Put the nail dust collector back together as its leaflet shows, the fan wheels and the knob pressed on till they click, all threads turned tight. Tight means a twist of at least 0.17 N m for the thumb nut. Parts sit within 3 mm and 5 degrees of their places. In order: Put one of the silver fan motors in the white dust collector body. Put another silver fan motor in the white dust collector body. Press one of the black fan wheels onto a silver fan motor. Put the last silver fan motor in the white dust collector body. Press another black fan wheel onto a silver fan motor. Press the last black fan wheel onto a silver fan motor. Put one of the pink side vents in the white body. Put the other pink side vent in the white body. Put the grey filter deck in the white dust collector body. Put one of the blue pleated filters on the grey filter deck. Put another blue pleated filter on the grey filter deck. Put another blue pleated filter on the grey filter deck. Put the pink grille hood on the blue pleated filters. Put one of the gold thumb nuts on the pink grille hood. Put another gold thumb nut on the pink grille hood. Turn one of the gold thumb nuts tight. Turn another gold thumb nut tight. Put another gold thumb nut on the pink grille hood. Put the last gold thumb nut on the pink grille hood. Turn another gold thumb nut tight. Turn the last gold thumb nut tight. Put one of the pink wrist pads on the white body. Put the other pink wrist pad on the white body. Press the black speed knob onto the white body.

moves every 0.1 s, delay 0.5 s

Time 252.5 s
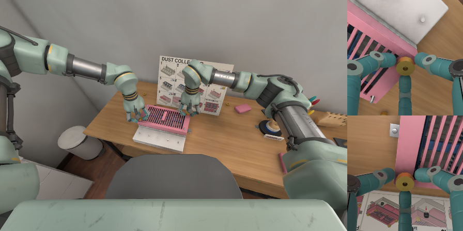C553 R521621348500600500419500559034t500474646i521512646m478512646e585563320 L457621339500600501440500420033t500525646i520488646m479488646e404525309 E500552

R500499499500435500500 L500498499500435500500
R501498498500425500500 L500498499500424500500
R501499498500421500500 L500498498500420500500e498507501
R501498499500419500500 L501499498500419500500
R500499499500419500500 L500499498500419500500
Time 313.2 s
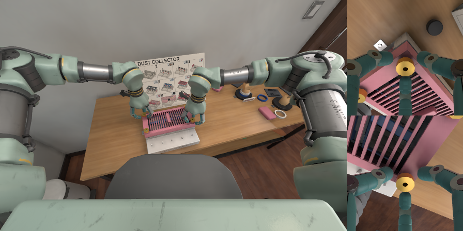C553 R526621337500600500590500545037t500474646i523514646m477513646e591542318 L461621345500600500467500595036t500526647i522486647m477487646e403540312 E500552

R500499499500418500500 L500499499500419500500
R500498499501429500500t500508500i494496500m506496500 L500499499500429500500t500495500i496503500m507503501
R500499499500448500500t500502500i498499500m502499500 L500498499500449500500m508504501
R500499498500469500500t500509496i488493495m512493495 L500498499500469500500t500495500i495503500m504502500
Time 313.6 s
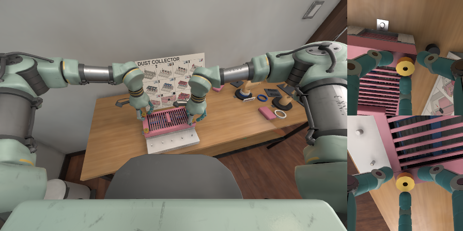C553 R526621337500600500527500596037t500474646i523514646m477513646e589537318 L462621345500600500408500539036t500526647i522486647m477487646e402544311 E500552

Rt500505500i497498500m504498500 Lt500495500i495503500m504502500
Rt500503501m502499501 Lt500499499i498501499m503501499
Rt500499500i499499500m502499500 Lt500493497i491505496m511506495
R500499499t500508495i487493493m514492492 Lt500485493i482511489m520512488
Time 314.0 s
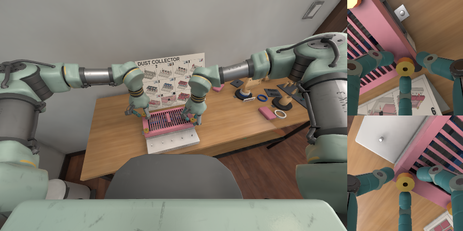C553 R526621337500600500454500589029t500478646i520512646m480511646e588533318 L462621345500600500406500466029t500523647i520488647m481489647e401548311 E500552

Rt500513493i482490490m518490489 Lt500481490i476514484m526515482
Rt500509496i487493493m514492492 Lm525515483
R500498499501513500500t500511495i485492491m516492491 L500498498501512500500t500486493i482511489m519512488e502495501
R500498499501535500500 L500498498501534500500m519513488
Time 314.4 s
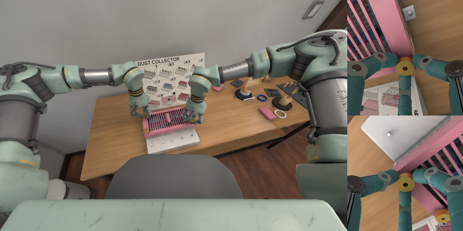C553 R526621337500600500443500582022t500481646i517510646m483510646e588533318 L462621345500600500411500454021t500519646i516490646m485491647e401549311 E500552

R500498499500557500500 L500498498500556500500
R500498499500571500500 L500498498500571501500t500485492i481512488m521513486
R500498499500578500500 L500498498500577501500t500486493i483512489m520512487
R500498499500580500500 L500498498500579501500t500484492i480513487m523514485
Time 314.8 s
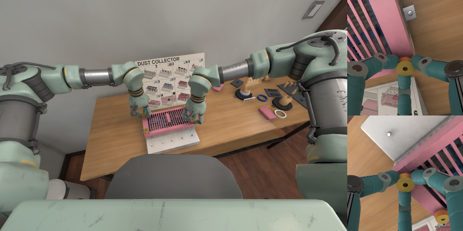C553 R526621336500600500444500583018t500482645i515508644m485508645e588533318 L462621345500600500411500455018t500517645i514491645m487491646e401549311 E500552

R500498499500581500500t500512494i483493490m516490490 L500498499500580500500t500482490i478515484m525516482
R500498499500582500500t500514493i480491488m518488488 L500498499500580500500t500479489i475516482m527517480
R500498499500582500500t500516491i477490486m521487485 L500498499500580500500e507484502
R501498499500582500500t500517490i477489485m522487484 L500498499500581501500
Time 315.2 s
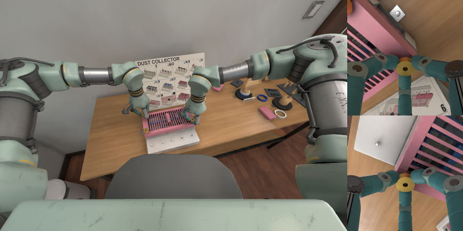C553 R526621337500600500502500600018t500482645i516507644m486509645e589536318 L462621345500600501401500515018t500517645i514491645m486491646e402545311 E500552

R501498499500582500500i477489485 L500498499500581501500i476516483
R501497499500582500500t500517491 L500498499500581501500
R501497499500582500500 L500498499500580500500
R501497499500582500500 L500498499500580500500
